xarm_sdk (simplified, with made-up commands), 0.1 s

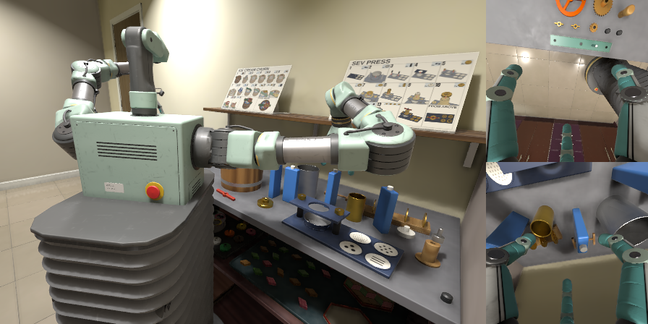R 261 -598 999, 25 -24 -94, 96 21 20, 107, tips 0 -62 147, 53 31 147, -53 31 147. L 559 291 1095, 0 0 -100, 0 -100 0, 142, tips 0 82 147, 71 -41 147, -71 -41 147. Base. Camera -539 -323 1213, 95 10 -28, 11 -99 4
right.set_servo_cartesian([261.3, -598.1, 999.1, 167.7, 16.4, 98.6])
right.set_gripper_position(643)
right.move_thumb(0.0, -61.7, 146.7)
right.move_index(53.2, 31.2, 147.0)
right.move_middle(-53.5, 31.0, 147.0)
left.set_servo_cartesian([559.2, 291.3, 1095.4, -179.9, 0.1, 0.0])
left.set_gripper_position(850)
left.move_thumb(0.0, 82.0, 146.6)
left.move_index(71.1, -41.1, 146.5)
left.move_middle(-71.1, -41.0, 146.5)
base.move(0.0, 0.0, 0.0)

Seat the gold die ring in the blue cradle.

right.set_servo_cartesian([301.5, -651.9, 999.4, 161.7, 25.3, 102.0])
right.set_gripper_position(647)
right.move_thumb(0.0, -62.5, 146.5)
right.move_index(53.5, 31.5, 146.9)
right.move_middle(-53.8, 31.3, 147.0)
left.set_servo_cartesian([559.4, 291.4, 1095.1, -179.9, 0.1, 0.0])
base.move(0.1, 0.0, 0.0)
